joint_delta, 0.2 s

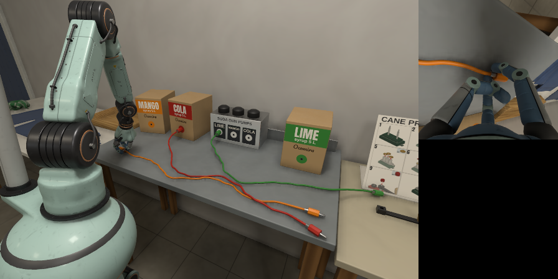R joints -28 29 125 57 15 -110, 342 268 15, 5 33 -94, 12 94 33, 24, tips 0 28 102, 15 6 148, -14 6 148. Torso joints 286. Base. Camera -274 -561 532, 78 45 -44, 49 -87 -2

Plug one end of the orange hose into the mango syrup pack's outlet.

R500500500499500501502t500499497i501502500m499502500 B500500500
